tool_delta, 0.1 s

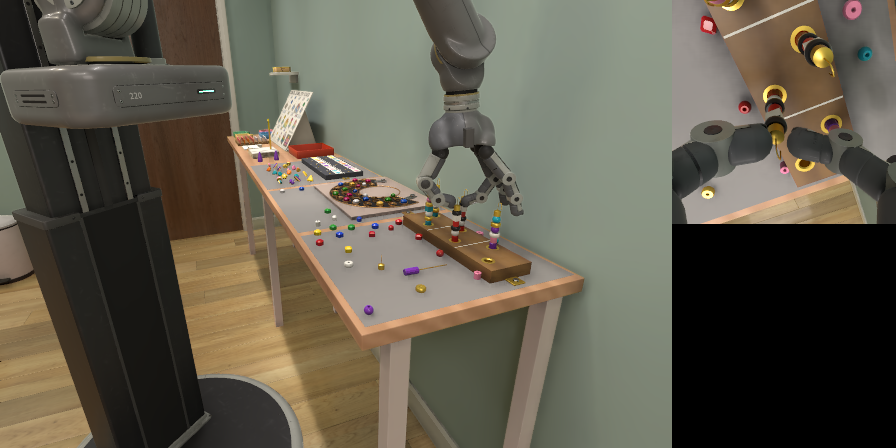R 232 238 696, 8 100 -1, 99 -8 -7, 9, tips 0 -20 158, 30 94 176, 0 12 160, -30 94 176. Base. Camera 1138, -1 36 93, 100 3 0

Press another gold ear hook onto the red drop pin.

R500501494500500500522t500487500i500519490m500513500r500519490 B500500500
